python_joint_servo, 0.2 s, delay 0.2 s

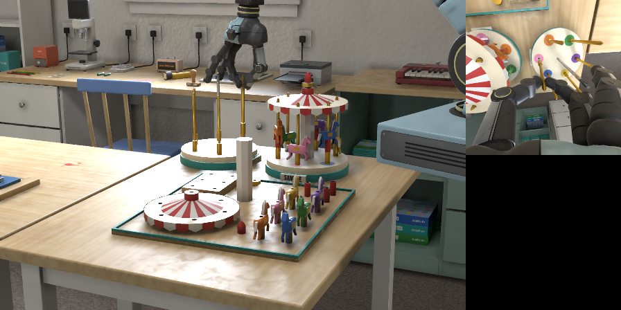R joints 10 35 10 91 -4 50 -14, 800 -24 239, 8 3 -100, 96 26 9, 2, tips 0 -14 175, 30 97 176, 0 11 177, -30 95 176. Torso joints 482. Base. Camera -646 1410 575, 70 -67 -26, -70 -72 -1
arm.servo_j([0.166, 0.607, 0.170, 1.593, -0.078, 0.866, -0.242])
arm.gripper.move(0.002)
arm.move_thumb(0.000, -0.014, 0.175)
arm.move_index(0.030, 0.097, 0.176)
arm.move_middle(0.000, 0.011, 0.177)
arm.move_ring(-0.030, 0.095, 0.176)
torso.move(0.482)
base.move(0.000, 0.000, 0.000)

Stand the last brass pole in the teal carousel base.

arm.servo_j([0.163, 0.618, 0.167, 1.606, -0.083, 0.835, -0.239])
arm.gripper.move(0.000)
arm.move_thumb(0.000, -0.005, 0.171)
arm.move_index(0.030, 0.098, 0.176)
arm.move_middle(0.000, -0.004, 0.170)
arm.move_ring(-0.030, 0.094, 0.177)
